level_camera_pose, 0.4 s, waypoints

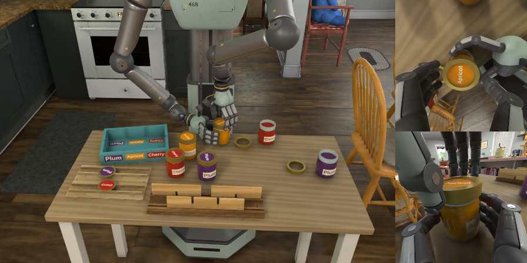R 86 860 1292, 80 8 -59, -59 1 -81, 64, tips 0 -43 145, 23 38 147, 0 39 147, -23 39 146. L 89 800 1296, 3 100 -3, -59 4 80, 82, tips 0 50 144, 23 -49 147, 0 -50 146, -23 -46 147. Base. Camera 1703, -1 55 84, 100 2 0
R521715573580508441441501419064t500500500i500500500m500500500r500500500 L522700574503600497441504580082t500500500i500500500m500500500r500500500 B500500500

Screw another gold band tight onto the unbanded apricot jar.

R521715573580508441441501419049t500538489i500478496m500479496r500478496 L522700574504600500400504509080t500501500m500502500r500499500
